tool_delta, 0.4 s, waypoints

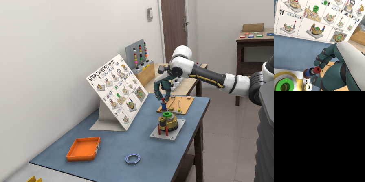R 64 439 981, -1 100 -1, -66 0 75, 21, tips 15 29 124, 24 65 125, 6 65 126, -10 41 64, -21 38 58. Base. Camera 567, -5 37 93, 99 13 0

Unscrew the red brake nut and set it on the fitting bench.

R502501501500499600490t500505500i500495500m500494500r500499502l500501501 B500500500
